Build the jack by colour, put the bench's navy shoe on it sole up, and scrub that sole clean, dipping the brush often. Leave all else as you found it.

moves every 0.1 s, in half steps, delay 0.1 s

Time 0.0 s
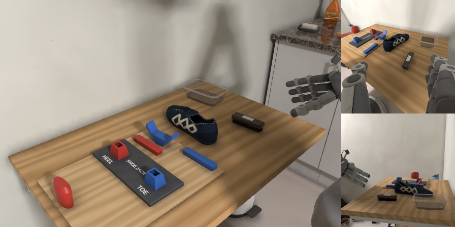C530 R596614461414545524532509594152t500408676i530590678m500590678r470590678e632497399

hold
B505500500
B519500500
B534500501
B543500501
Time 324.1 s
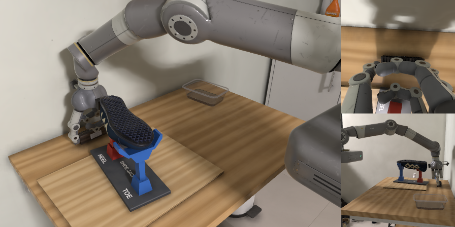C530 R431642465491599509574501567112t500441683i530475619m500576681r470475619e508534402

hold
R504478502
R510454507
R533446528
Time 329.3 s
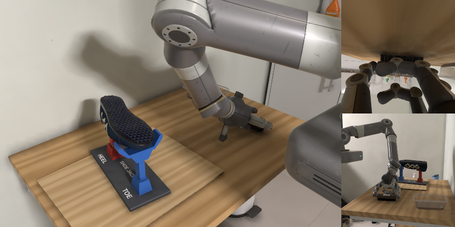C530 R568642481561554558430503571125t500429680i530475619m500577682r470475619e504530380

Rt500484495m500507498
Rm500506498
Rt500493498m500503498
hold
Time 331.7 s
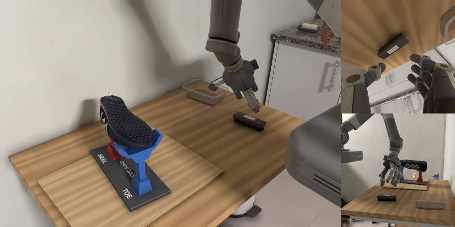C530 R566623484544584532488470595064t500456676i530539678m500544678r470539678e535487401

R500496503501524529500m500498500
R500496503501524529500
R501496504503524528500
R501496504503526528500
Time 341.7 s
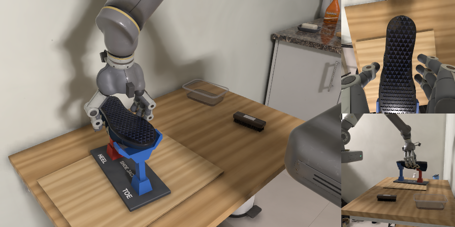C530 R463606423486597522586501550095t500440676i530557678m500558678r470558678e541476376

R503488498
R504476495
R504462492
R506448488
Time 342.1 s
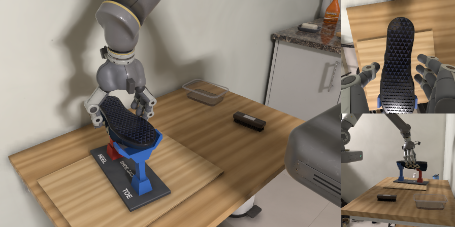C530 R464601422486597522586501550095t500440676i530557678m500558678r470558678e544473375

R509438486
R509436486
R508444487
R506460491500500497500
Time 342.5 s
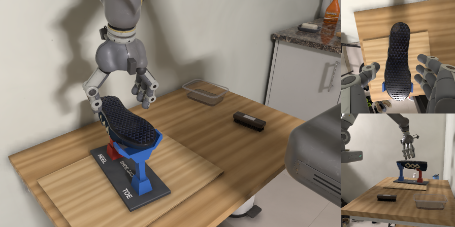C530 R466588419486597522586501551095t500440676i530557678m500558678r470558678e553468373

hold
hold
hold
R500498500
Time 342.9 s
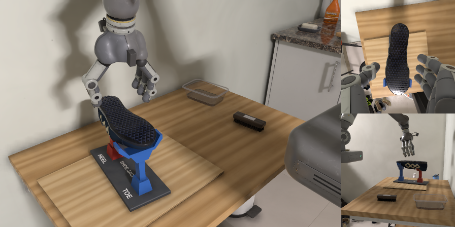C530 R466586418487597522586500550095t500440676i530557678m500558678r470558678e554468372

R512502506t500508500i500492500m500492500r500492500
R530510520500498500500t500511500i500488500m500488500r500488500
R550518535502496499500t500511500i500488500m500488500r500488500
R570524548500494497500t500511500i500495500m500490500r500490500
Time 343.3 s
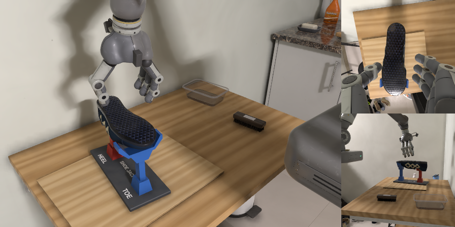C530 R472588422487597523586499552076t500449676i530547678m500548678r470548678e556467374

R579526554500494497500t500504500i500495500m500495500r500495500
R583528556502494496500t500504500m500496500r500496500
R583528556502492496500i500498500m500498500r500499500
R583528556502492496500t500508499i500496499m500496499r500496499
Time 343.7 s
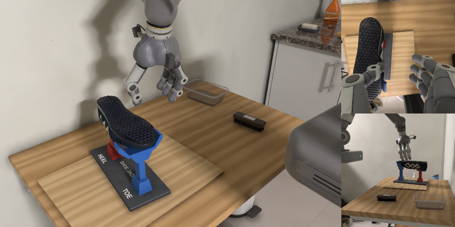C530 R490594434488597523582497556065t500454676i530543678m500542678r470542678e562464378

R584528557502494496500t500502500i500499500m500499500r500499500
R583528556502494496500t500506500i500496500m500497500r500496500
R583528556502494496500t500499500i500501500m500501500r500501500
R583528556502494496500i500501500r500501500
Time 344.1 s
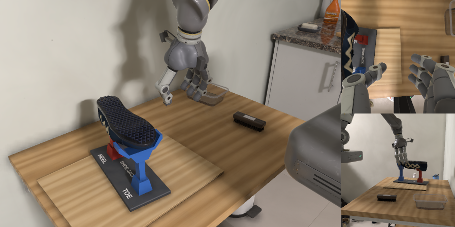C530 R508600447489597523579494561058t500459675i530540678m500540678r470540678e567463383

R584528557503494498500t500497500
R584530557503494498500
R583530556502494496500
R581528557502494496500
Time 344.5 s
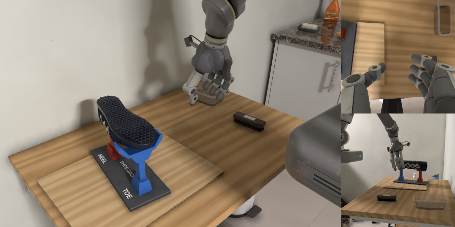C530 R527607460490596524576491564061t500456675i530542678m500541678r470541678e569464391

R583528556502494496500
R584528557502494496500
R583528556502494496500
R583528556503494498500
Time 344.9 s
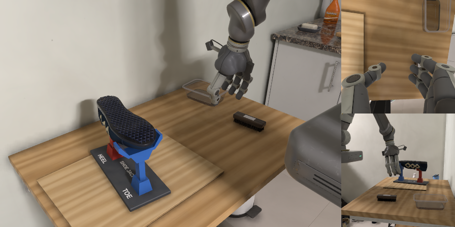C530 R545613472492596525572488568062t500456675i530542678m500541678r470541678e573466402

R580528555503494498500
R579526554502494496500
R569522546502494496500
R553518535
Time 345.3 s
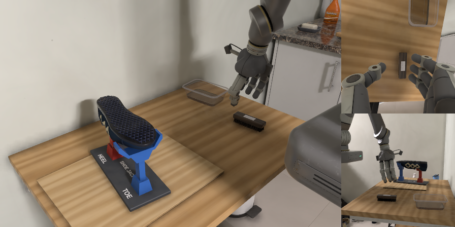C530 R562619484493596526569486571062t500456675i530542678m500541678r470541678e580469414

R534512522502498499500
R514504509
hold
hold
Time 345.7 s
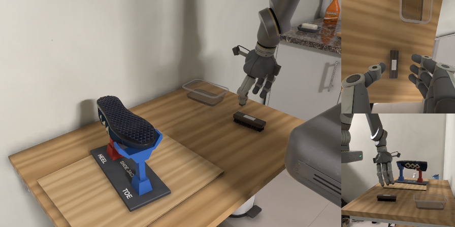C530 R567621487493596527568485572062t500456675i530542678m500541678r470541678e583470417

hold
R500516500488500497500t500504500i500496500m500496500r500496500
R500532503475500493500i500495500m500495500r500495500
R498548507467500492500t500504500i500495500
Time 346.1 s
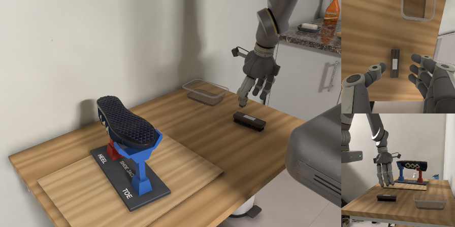C530 R567624487495598518567490573057t500458675i530539678m500539678r470539678e581473421

R499558506467500492500t500504500i500495500m500495500r500495500e483556572
R500564503478500494500t500504500i500495500m500495500r500495500
R501564502490500497500t500504500i500495500m500495500r500495500
R500548500497500500500t500504500i500495500m500495500r500495500
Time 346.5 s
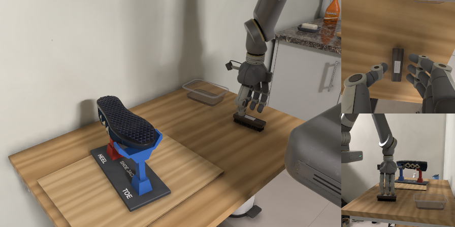C530 R566638487500600500567500574047t500462676i530533678m500533678r470533678e577485435

R500528500t500504500i500495500m500495500r500495500
R500512500500500500500t500504500i500495500m500495500r500495500
Rt500504500i500495500m500495500r500495500
Rt500504500i500495500m500495500r500495500
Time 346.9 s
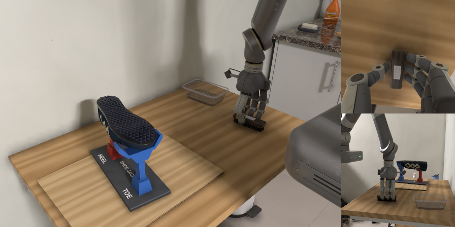C530 R566642487500600499567500574037t500467676i530527678m500527678r470527678e577488438

Rt500504500i500495500m500495500r500495500
Rt500504500i500495500m500495500r500495500
Rt500499500i500495500m500495500r500495500
Rt500504499i500498499m500498499r500498499
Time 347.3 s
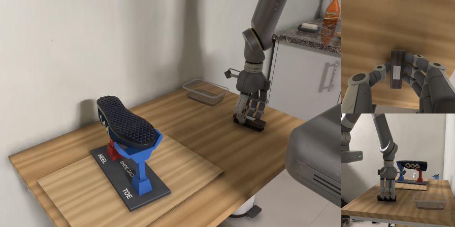C530 R566642487500600500567500574031t500468676i530523678m500523678r470523678e577488438

Rt500514496i500494498m500495498r500495498
Rt500524491i500491496m500491496r500491496
Rt500525491i500489496m500489496r500489496
R500496500t500524491i500487496m500487496r500487496
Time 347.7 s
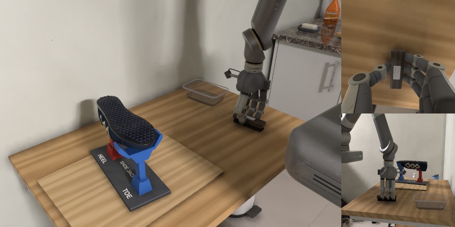C530 R566642487500600500567500574028t500471675i530523678m500523678r470523678e577488438

R498474504501500502500
R492452513502500503500
R476446538508500507500
R460454564512500513500
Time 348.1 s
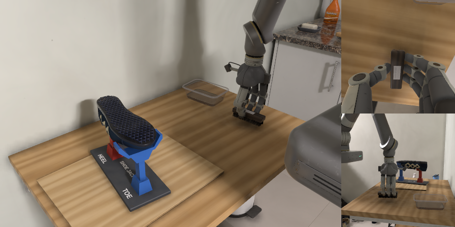C530 R564634491497600503567500574028t500471675i530523678m500523678r470522678e578484434

R449462579516500518500
R447468583517500520500
R445468585517500520500
R445468585519498519500
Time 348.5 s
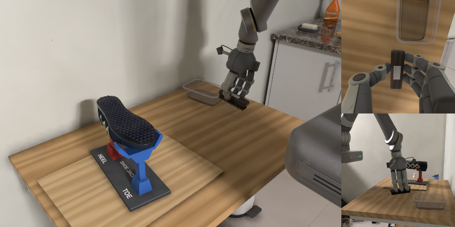C530 R552626509484598514567500574028t500471675i530523678m500523678r470522678e583485436

R445468585519500519500
R445468585517500520500
R449470582517500520500
R452472577519500519500
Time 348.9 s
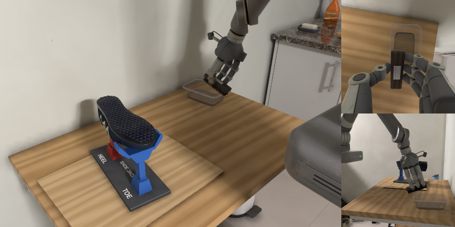C530 R540619528471592526567500574028t500471675i530523678m500522678r470522678e586489441

R460476564515500517500
R470482547511500512500
R483492525
R495498506
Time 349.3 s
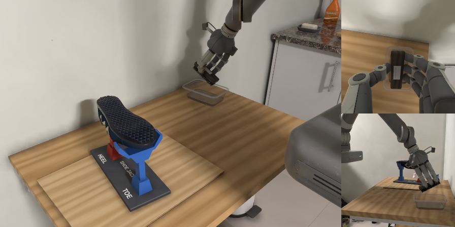C530 R533615538463587533567500575028t500471675i530523678m500523678r470522678e589493445

R500498500501500502500
hold
hold
R500524500
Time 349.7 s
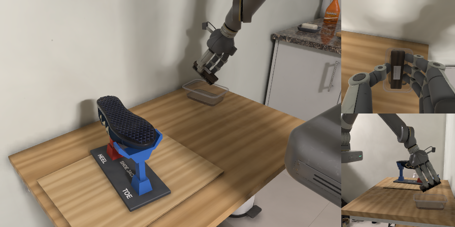C530 R533615539463587533567500575028t500471675i530523678m500523678r470522678e589493445

R500548500
R501564502
R501568502
R502560499
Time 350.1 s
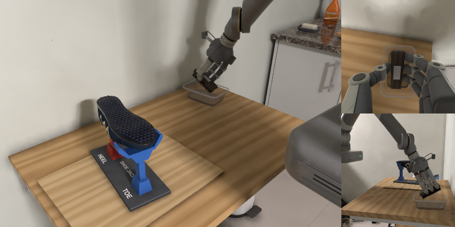C530 R533628539463587533567500575028t500471675i530523678m500523678r470522678e590500450

R502544499
R500524500
hold
hold
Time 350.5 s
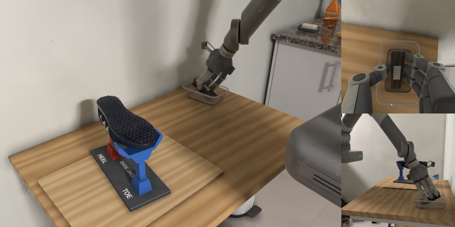C530 R533634539463587533567500575028t500471675i530523678m500523678r470522678e591504453

hold
R500472497
R500444497e506464478
R496420488500502500500e498448464
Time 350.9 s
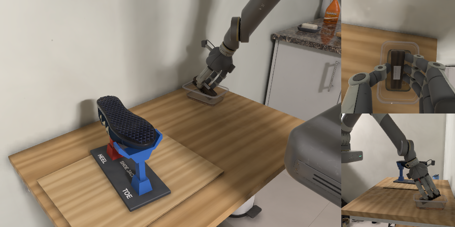C530 R533628539463586534567500575028t500471675i530523678m500523678r470522678e591500451

R492412471497504500500
R480420445493510500500
R472434424490514500500
R469444414490516500500
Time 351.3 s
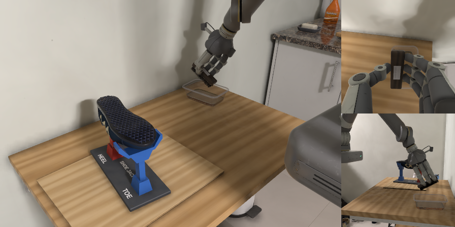C530 R529611528465588533572503570028t500471675i530523678m500523678r470522678e586485438

R468446412490518500500
R468446409490518500500
R468446409490516500500
R467446410489516498500
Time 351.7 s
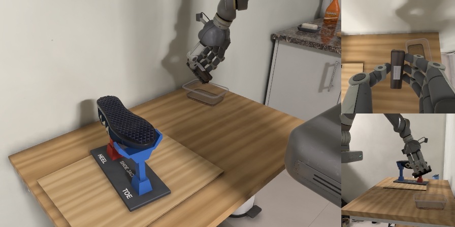C530 R523599508468589531580508559028t500471675i530523678m500523678r470522678e579473419

R465448412489518498500
R462450411489520498500
R460454408489520498500
R456460409488520497500
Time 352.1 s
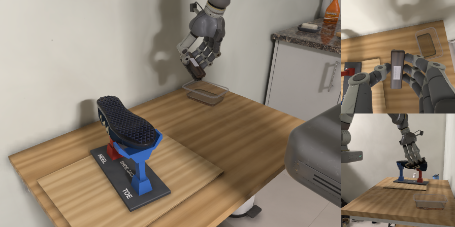C530 R515588488473592529588511546028t500471675i530523678m500523678r470522678e575465401

R450464411488520497500
R445470411488520497500
R441474412486522495500
R438478414486522495500
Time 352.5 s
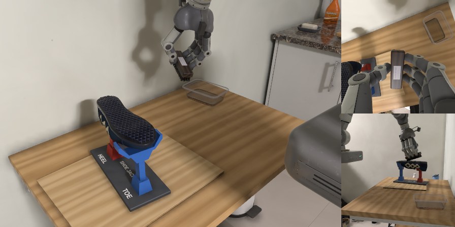C530 R503581469479595524594513530028t500471675i530523678m500522678r470522678e573462390

R435484414486522495500
R433488415485524493500
R430492417485524493500
R427498420485522493500
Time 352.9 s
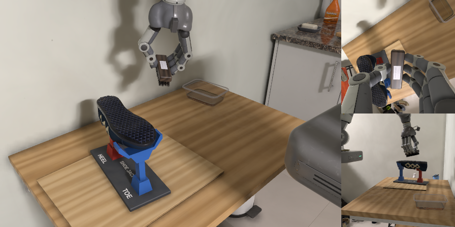C530 R489578450487598517599511512028t500471675i530523678m500522678r470522678e567464386

R427500420485522493500
R426504423487524492500
R423506425485524493500
R424508427486522495500e444530504
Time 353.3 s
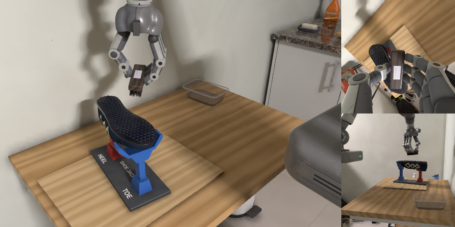C530 R472579432495600508600505492028t500471675i530523678m500522678r470522678e555468384

R430510435486520495500e445530503
R445508448489518495500e451528501
R457506462492512496500
R477502479494506499500
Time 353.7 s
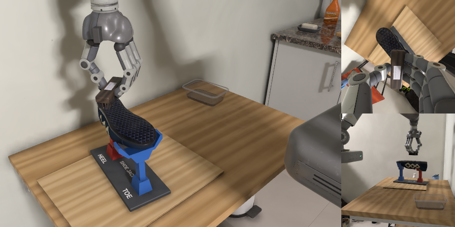C530 R459581420501600501598500479028t500471675i530523678m500522678r470522678e544475384

Rt500522492i500486495r500487495
hold
hold
R487506544
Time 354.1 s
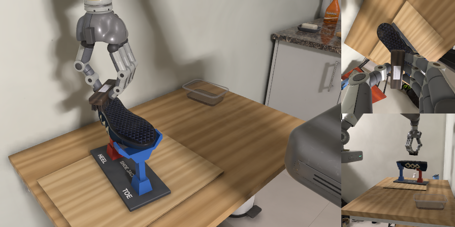C530 R459581419500600500598500478028t500471675i530522678m500522678r470522678e544475385

R472510587501502502500
R464514613501504502500
R465514612
R470518601501502502500
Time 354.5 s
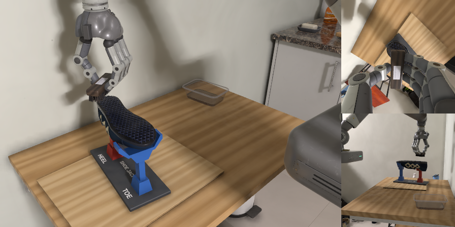C530 R452583441500600500597500477028t500471675i530522678m500522678r470522678e534485395

R474528586
R483536555500502500500
R492538523
R498528504498500501500
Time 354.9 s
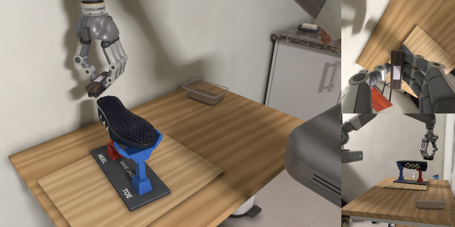C530 R448591454500600500597500475028t500471675i530522678m500522678r470522678e528495402

R505514494
R522504466
R542500432
R552502412
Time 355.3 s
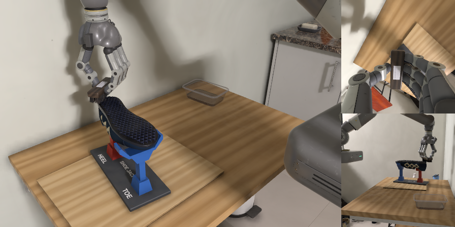C530 R452592447499600499597500475028t500471675i530522678m500522678r470522677e532489399

R549502417502500499500
R528502450
R510502483
hold
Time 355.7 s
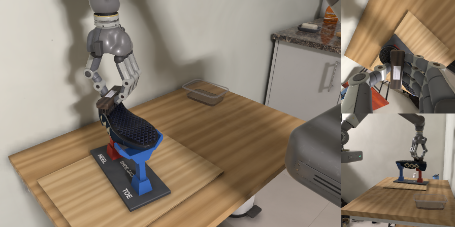C530 R459592435499600500597501475028t500471675i530522678m500522678r470522677e537481392

hold
hold
hold
R500502500
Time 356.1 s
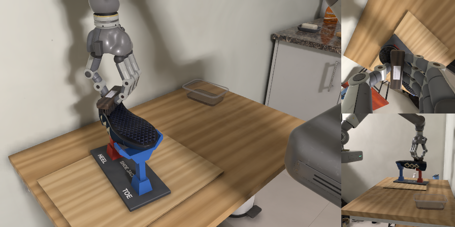C530 R459592435500600500597500475028t500471675i530522678m500522678r470522677e537481392

R494498512
R478490538501500502500
R461486568
R449492587501500502500e461556551
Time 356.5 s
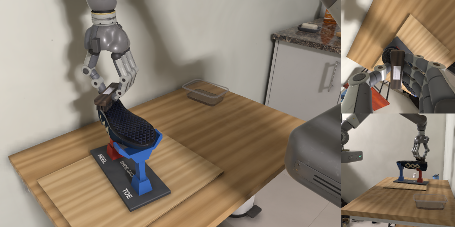C530 R454591443499600500597501475028t500471675i530522678m500522678r470522677e534486395

R452504577e462560550
R476514538499500498500e478540531
R502514496497500500500e496506505
R522504469e515474484
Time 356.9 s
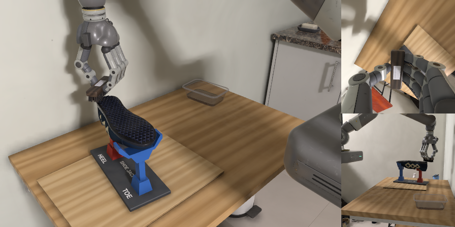C530 R448593452500600499597500475028t500471675i530522678m500522678r470522677e528494403

R533502454e524458472
R534504445e526458468
R524500458e520470476
R502490499503500500500e504494495
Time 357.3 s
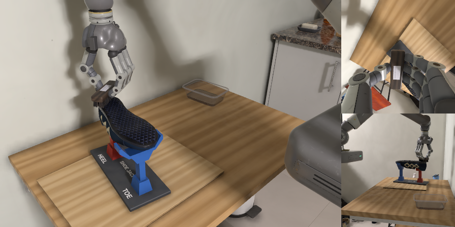C530 R455592443499600499597501475028t500471675i530522678m500522678r470522677e534486397

R479484535
R466492555
R468506551
R483514525499500498500
